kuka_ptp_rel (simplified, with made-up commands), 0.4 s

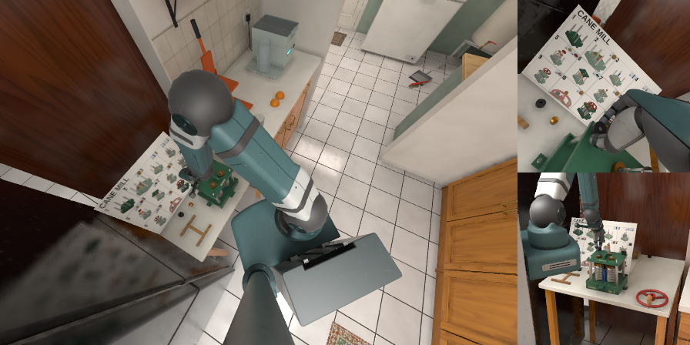R joints -42 37 129 -24 0, 395 327 185, 0 0 -100, 74 67 0, 13, tips 16 28 125, 15 67 126, 7 43 74. Torso joints 858. Base. Camera -2 151 929, 41 -15 -90, -35 -94 0

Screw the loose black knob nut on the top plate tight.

GRIP(16.4)
SET_thumb({thumb_x -14.3, thumb_y 0.2, thumb_z 0.1})
SET_index({index_x 12.1, index_y -0.8, index_z -0.2})
